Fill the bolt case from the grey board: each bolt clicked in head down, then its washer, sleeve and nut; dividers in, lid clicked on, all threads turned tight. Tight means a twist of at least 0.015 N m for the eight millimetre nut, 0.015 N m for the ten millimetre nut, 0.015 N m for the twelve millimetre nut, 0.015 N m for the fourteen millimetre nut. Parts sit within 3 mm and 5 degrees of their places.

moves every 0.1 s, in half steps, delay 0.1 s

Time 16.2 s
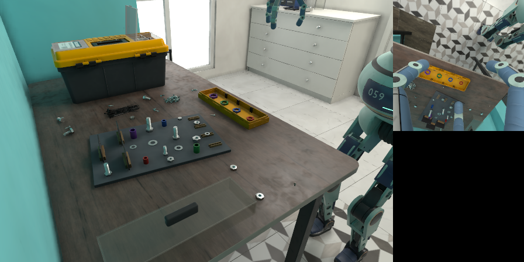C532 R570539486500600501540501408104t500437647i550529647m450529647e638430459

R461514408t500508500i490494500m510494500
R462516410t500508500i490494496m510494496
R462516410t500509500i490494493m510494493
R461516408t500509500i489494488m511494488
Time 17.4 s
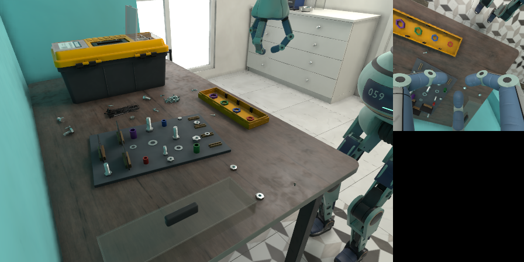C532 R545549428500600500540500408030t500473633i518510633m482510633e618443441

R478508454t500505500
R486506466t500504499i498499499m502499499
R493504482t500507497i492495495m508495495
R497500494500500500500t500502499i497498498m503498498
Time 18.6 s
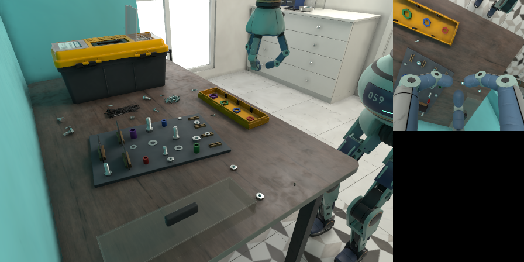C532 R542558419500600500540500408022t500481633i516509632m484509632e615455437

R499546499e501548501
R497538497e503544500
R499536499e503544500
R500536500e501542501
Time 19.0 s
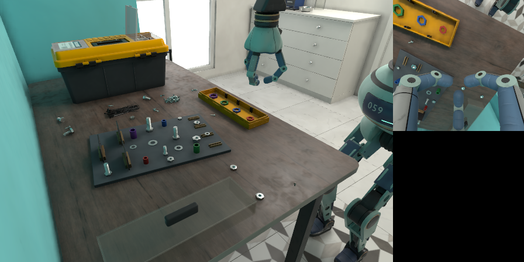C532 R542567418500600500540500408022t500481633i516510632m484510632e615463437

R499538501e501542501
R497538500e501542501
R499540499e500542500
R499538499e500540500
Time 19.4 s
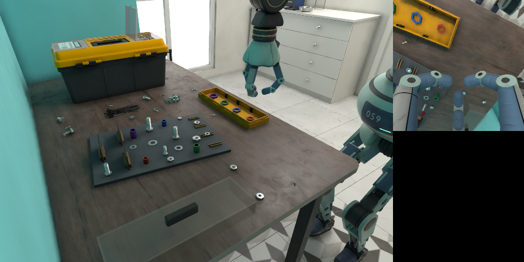C532 R541576418500600500540500408022t500481633i516510632m484510632e616474437

R499536499e500538500
R500530500e504534501
R500518500e504522501
Re503510500
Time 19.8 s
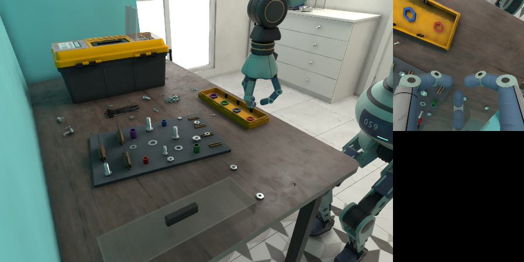C532 R541583418500600500540500408022t500481633i516510632m484510632e616481437

hold
R500502500
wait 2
B501499501
B506495503
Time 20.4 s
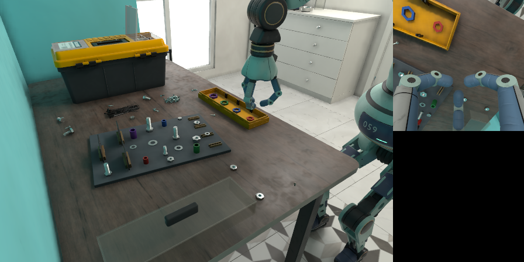C532 R541583418500600500540500408022t500481633i516510632m484510632e616481437

B512489505
B518483508
B524478511
B529474513
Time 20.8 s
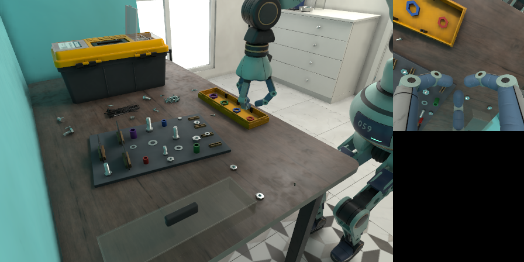C532 R536583418500600500542500409022t500481633i516510632m484510632e610481438

B533470515
B536467516
B537466517
R500500500 B538465518
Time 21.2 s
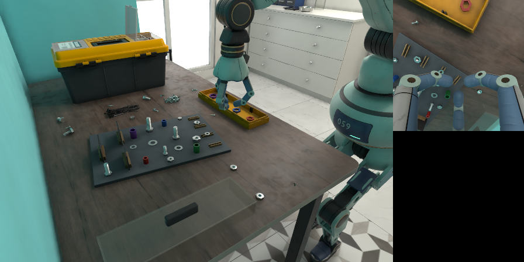C532 R517583418500600500546500411022t500481633i516510632m484510632e588481442

B538465518
B538466517
B535468516
B531472514
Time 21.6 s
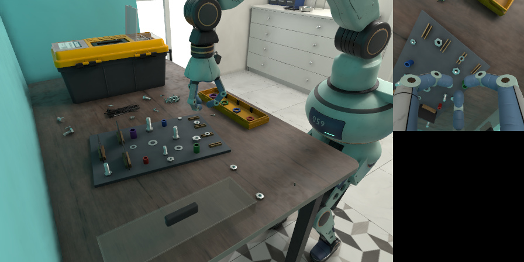C532 R497583417500600500551500414022t500481633i516510632m484510632e568481445

B527475513
B523479511
B517484508
B511490505
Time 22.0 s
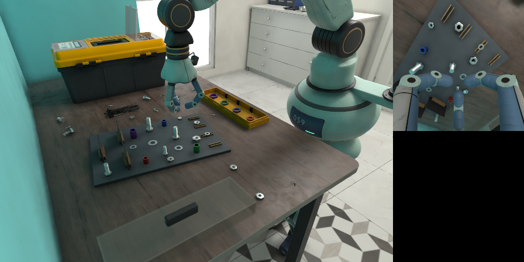C532 R484583415500600500554500416022t500481633i516510632m484510632e555481446

hold
hold
hold
hold
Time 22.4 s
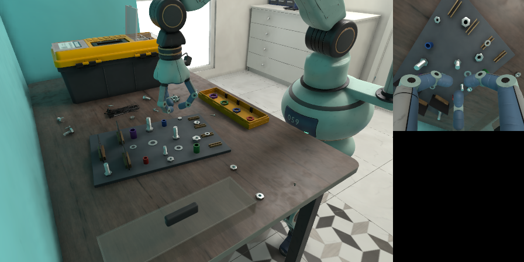C532 R482583415500600500554500416022t500481633i516510632m484510632e553482446

hold
hold
hold
R496506487500498500500t500502499i498499499m502499499
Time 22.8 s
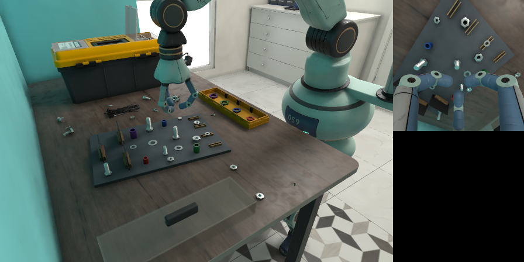C532 R483583415500600500554500416022t500481633i516510632m484510632e554481446

R491512475500494500500t500507497i493496496m507496496
R487522459500492500500t500503499i496498498m504498498
R483526449500490500500t500507497i492495495m508495495
R480530444500488500500t500498502i503501503m497501503
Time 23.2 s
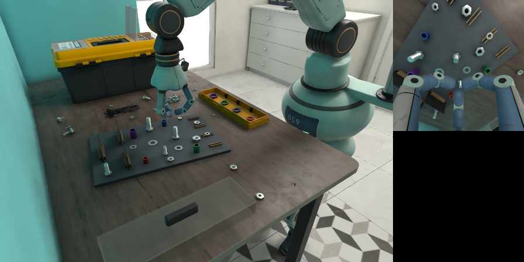C532 R480587407501600501559500419011t500486631i511507630m489507630e550487441

R480532446499488501500t500497502
R485532455499490501500
R488530466499492501500
R493524479499494501500i501501500m499501500
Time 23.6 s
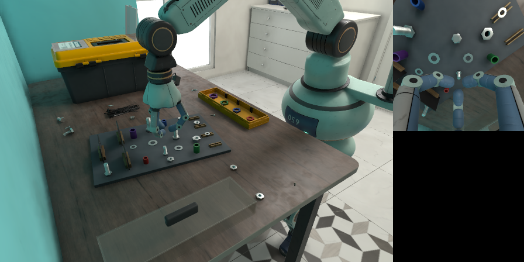C532 R477593398500600500565500424017t500483632i514508633m486508633e546494436

R497518489500496500500
R499508496500498500500
hold
hold
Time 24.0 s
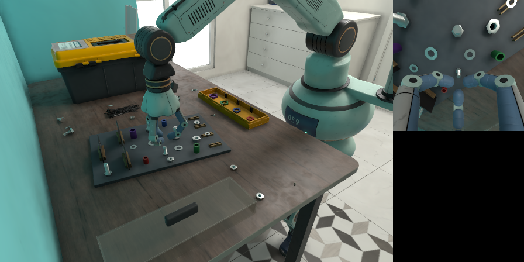C532 R476596395500600500567500425018t500483633i515508632m485508632e544498434

hold
R500512500
R500526500500502500500
R500534500
R500534500
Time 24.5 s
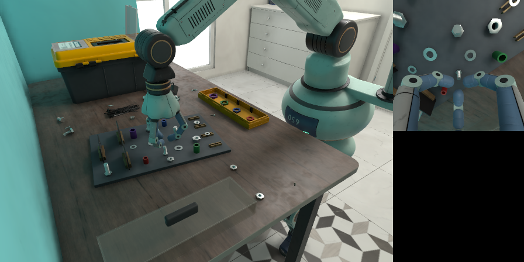C532 R476600395500600500566500425018t500483633i515508632m485508632e543500434

R501528501500502500500
R501520501
R500508500
R500502500
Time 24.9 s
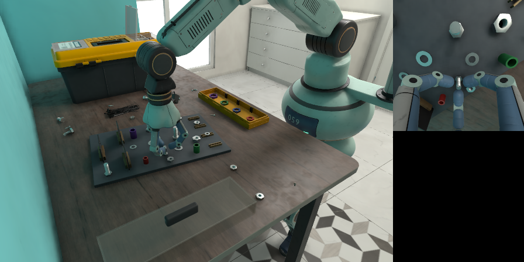C532 R476605395500600500565500424018t500483633i515508632m485508632e542502433

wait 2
Rt500505500i496498500m504498500
hold
Rt500505500i496498500m504498500
Rt500504500i496498500m504498500
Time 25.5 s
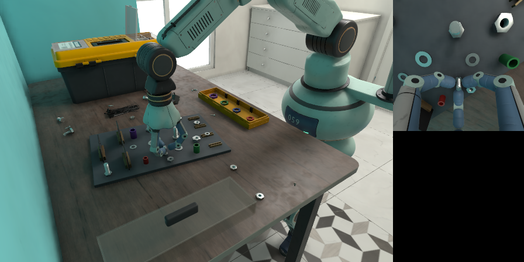C532 R476605395500600500565500424013t500486633i513507633m487507633e542502433

Rt500504500i496498500m504498500
Rt500505500i496497500m504497500
Rt500500499i499500500m501500500
Rt500501498i497498497m503498497
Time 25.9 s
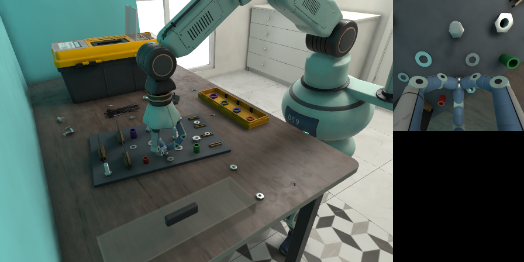C532 R476605395500600500565500424005t500490633i509505633m491506633e542502433

Rt500503497i494497495m506497495
Rt500505497i494496495m506496495
hold
Ri495497496
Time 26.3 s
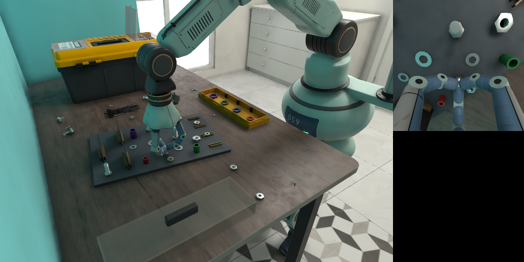C532 R476605395500600500565500424003t500491632i508505632m491505632e542502433

hold
Rt500503498
hold
R500494500
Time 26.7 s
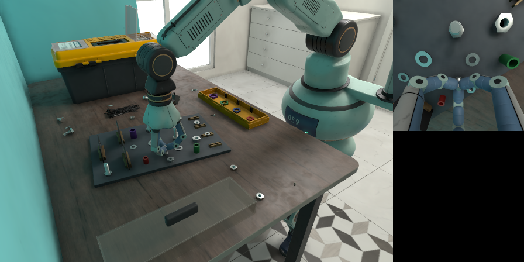C532 R476605395500600500565500424003t500491632i508505632m491505632e542502433

R500482500
R500462500
R501440501
R520436514500502500500
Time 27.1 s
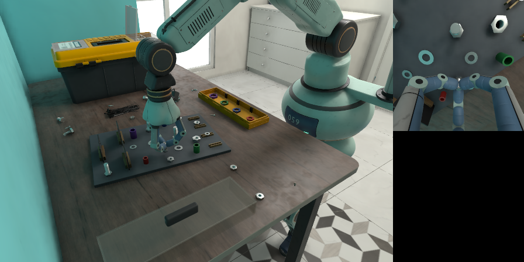C532 R476601395500600500565500424003t500491632i508505632m491505632e543500434

R548446536500504500500
R571462553500506500500
R583478561500506500500
R585492561500506500500
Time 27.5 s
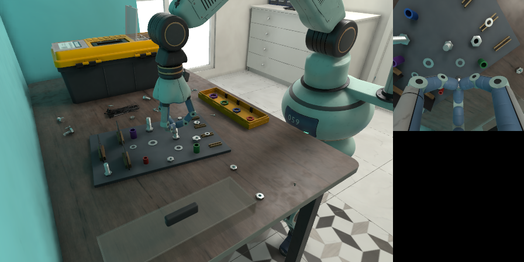C532 R485590402499600500563500422003t500491632i509504632m491504632e552486439

R584498560501506499500
R584500563501506499500
R584500563501506499500
R585498564501506499500
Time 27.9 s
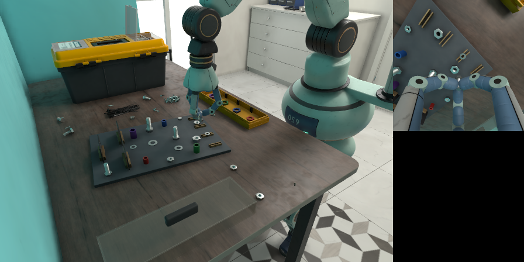C532 R503589415499600500560500420003t500491632i509504632m491504632e565473447

R584500563501506499500
R584500560503506500500
R585500561503506500500i495499497m506498496
R581500560501506499500
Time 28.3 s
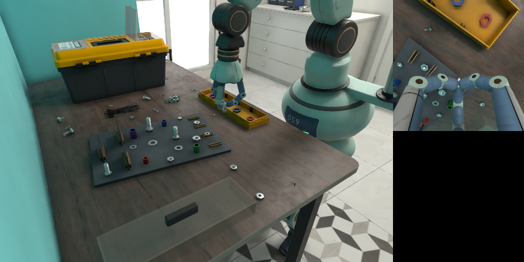C532 R522589429498600500556501417003t500491632i509504632m491504632e577464455

R574500556
R564504549501504499500
R554506539
R540508528
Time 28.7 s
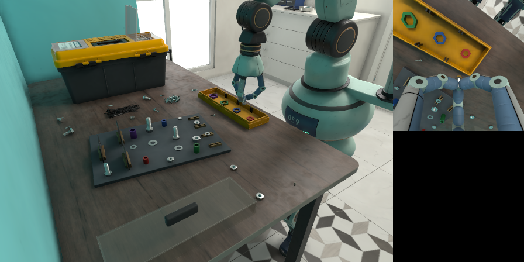C532 R539589441498600501553501415003t500491632i508505632m491505632e589459461

R524510518
R511510508
R504506504
hold
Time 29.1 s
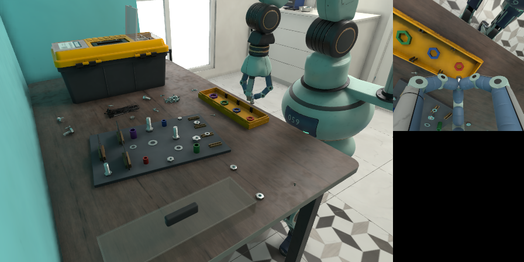C532 R545591446499600501552502415003t500491632i508505632m491505632e592458463

R500500500
hold
R500508500499502501500
R500522500494502503500
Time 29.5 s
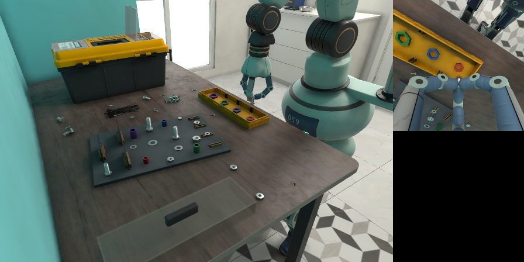C532 R545592446499600501552502415003t500491632i508505632m491505632e592458463

R499538499492500503500
R499548499490502504500
R497542500492502506500
R499522501
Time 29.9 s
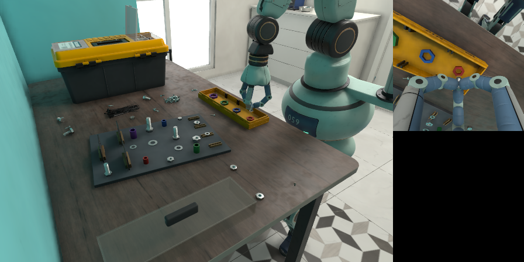C532 R545600445496600495551498414003t500491632i508505632m491505632e586460460

hold
hold
hold
R499506496508502494500
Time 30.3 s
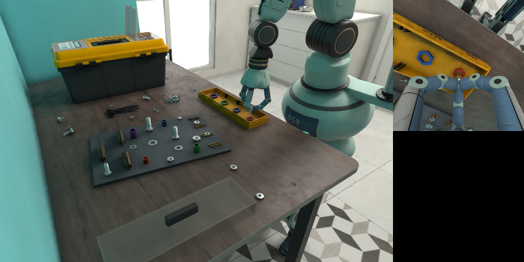C532 R544602446495600494551497414003t500491632i508505632m491505632e583461460

R497510494520504489500
R497512494527504484500
R497512497525504486500
R499510499515504493500
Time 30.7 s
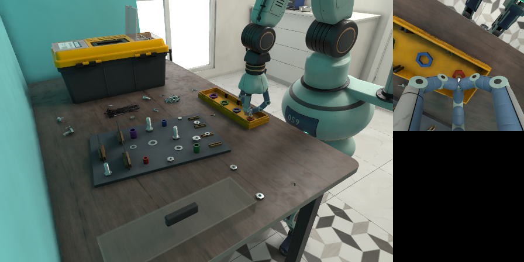C532 R544604445504600509549506413003t500491632i508505632m491505632e578463456

R500506500
R501504501
R500504500i495498498m507498496
hold
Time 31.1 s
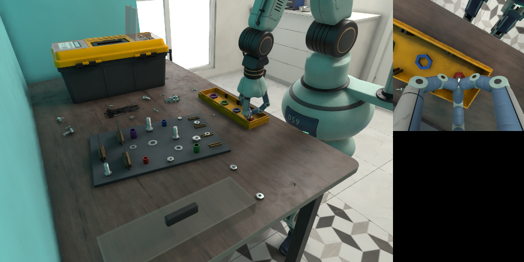C532 R544605445506599513548509413003t500491632i508505632m491505632e575465453

R500500497
R500502497496500501500
R500504500490500504500
R501504504486500509500
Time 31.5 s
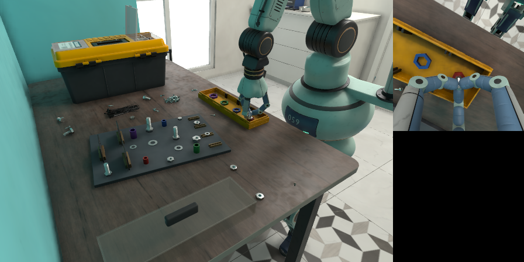C532 R544606445504599509548506412003t500491632i509505632m492505632e575465454

R503504506486500509500i495499497m505498496
R501504504490500504500t500503498i494499497m506498496
hold
hold
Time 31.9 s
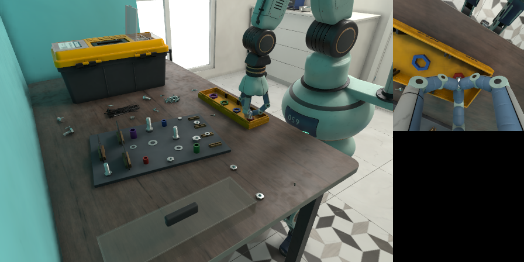C532 R544606445500600502548502412003t500491631i509505632m492505632e576464456

hold
R500508500
R500512500
R500514500
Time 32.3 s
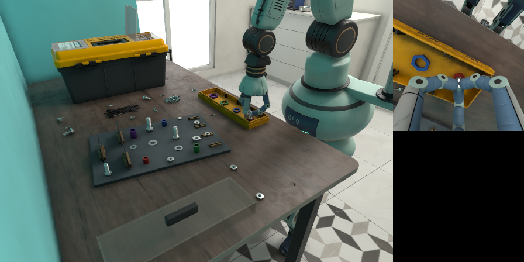C532 R544607445500600502548502412003t500491631i509505632m492505631e576464456

R500516500
R500520500
R500524500i495496497m504498498
R500526500
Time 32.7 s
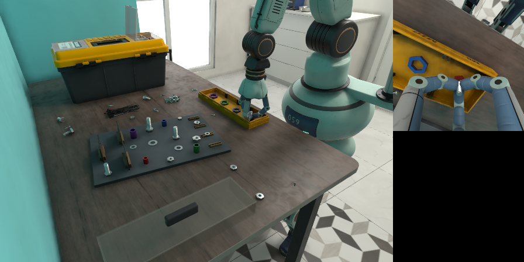C532 R544609445500600502548502412003t500491631i508507632m493505630e574465455

R500530500i495495496m504497498
R500534500
R501536501
R500536503
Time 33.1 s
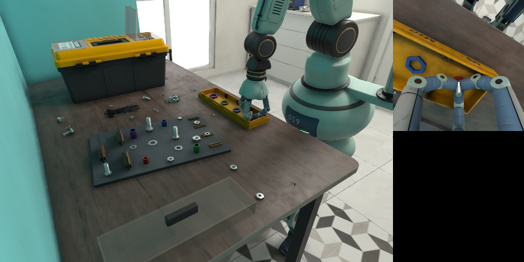C532 R544610445498600499548500412003t500490630i509506630m493504629e573466454

R500534503
R499524501
R499514501
R500504503
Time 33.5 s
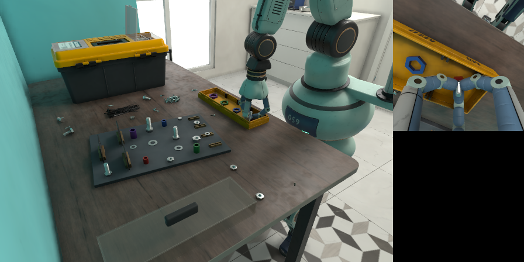C532 R544610445498600499548500412003t500490631i509506631m493504629e573466455

R500496503
R500496500
R500498500
Ri495496497m503498498
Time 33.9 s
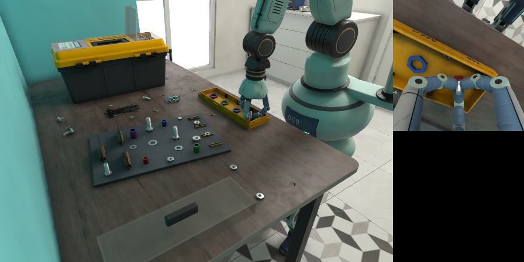C532 R544609445500600502548501412003t500490632i508506632m493505631e574465455

hold
Rt500503498i496497497m502498498
Rt500501499i499499499m501499499
Rt500499500i501500500m499501500
Rt500497500i503502500m497502500
Rt500495500i505502500m495503500
Rt500491500i508504500m491505501
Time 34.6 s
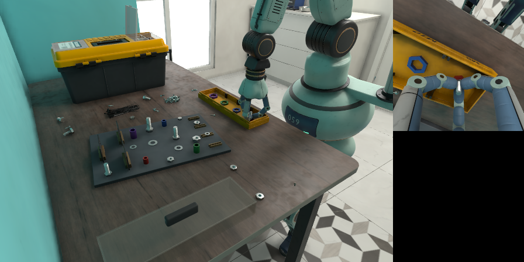C532 R544609445500600502548502412007t500488632i510507632m492506631e574465455

Rt500494500i506502500m490505501
Rm489505502
Ri504501501m488505503
Ri505501502m487504505
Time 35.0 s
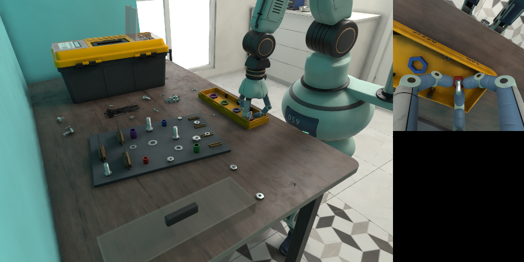C532 R545609445500600502548501412016t500481632i513509631m489508629e574465455

R499500499i506501502m486504505
R497484497m486504506
R494466497i507501502m486504506
R487444493500498500500i503500501m489503505
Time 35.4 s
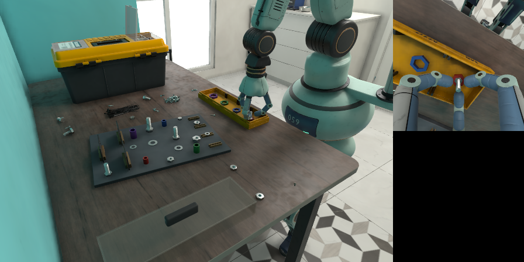C532 R544606445500600502548501412025t500481632i517510632m480511633e576464456

R477430489500494500500i499500500m503499500
R447442476500490500500m508497498
R418466461500490500500i498500500
R403488453500490500500
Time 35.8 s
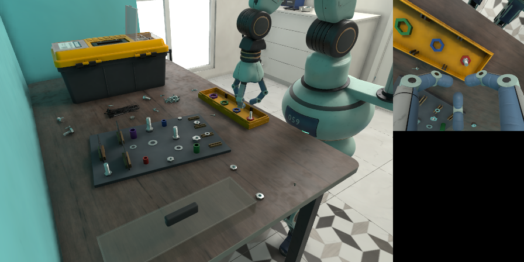C532 R536593441500600502552502415025t500481632i518510633m480511634e584460459

R401496450500490500500
R401500453499488499500
R401502453497488500500
R401502453499490501500
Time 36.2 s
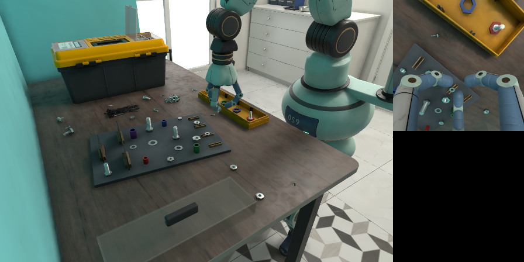C532 R512592430501600501560500420023t500481632i517510633m483510633e568469452

R403500453499490501500
R408502454499490501500
R416506460497492503500
R428508465497492503500
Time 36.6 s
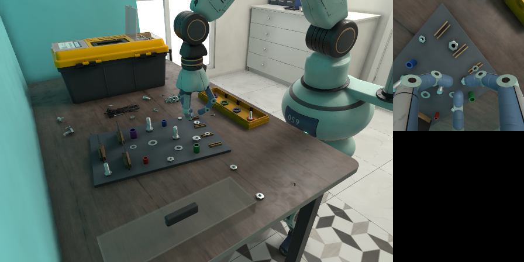C532 R494593421501600501565500424023t500481632i517510633m483510633e559476448

R443510472499494501500
R464514482499496501500
R479516490
R490510496
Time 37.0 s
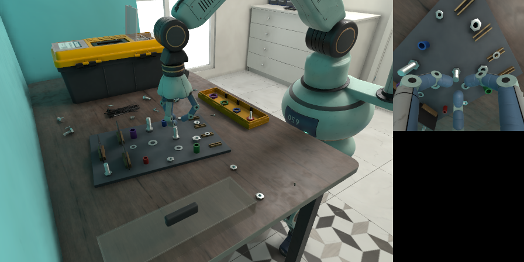C532 R483595416500600500568500427023t500481632i517510633m483510633e550485445

hold
R500500500500498500500
hold
hold
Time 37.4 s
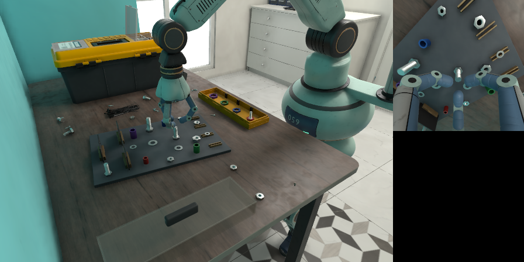C532 R482596416500600500569500427023t500481632i517510633m483510633e549486444

R500516500
R500528500
R500530500
R499522499
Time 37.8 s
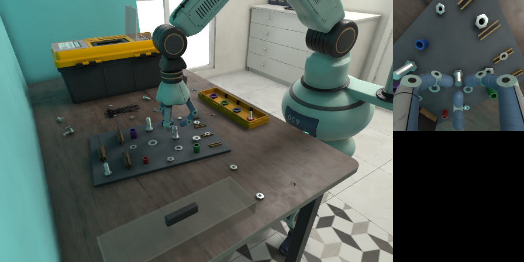C532 R482600416500600500569500427023t500481632i517510633m483510633e548488444

R500514500
hold
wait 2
Rt500504501i495497500m505498500
hold
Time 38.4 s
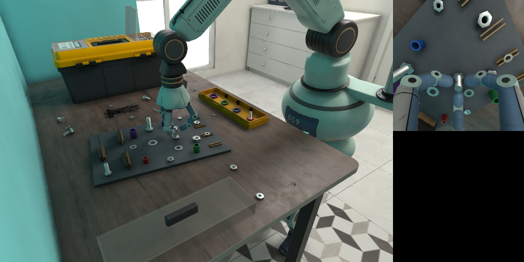C532 R482602416500600500569500427023t500481632i517510633m483510633e547489443

Rt500504500m505497500
Rt500504500i495497500m505497500
Rt500505500i495497500m505497500
Ri495497500m505497500
